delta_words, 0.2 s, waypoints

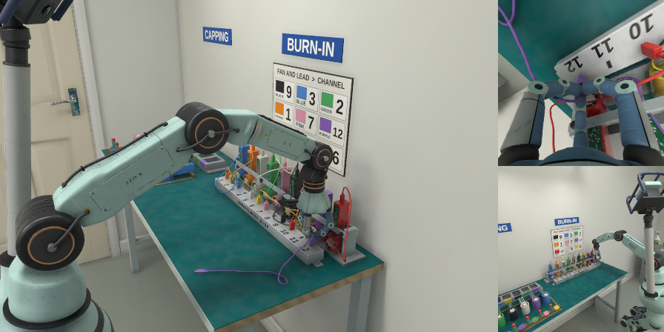R 183 618 1006, 3 100 -4, 52 2 85, 0, tips 0 -7 133, 9 4 133, -7 3 133. Base. Camera 683, 0 37 93, 100 1 0

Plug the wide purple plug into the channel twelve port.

R down 9 tipaway 0 open 1t500508494i488494492m512494491 B500500500
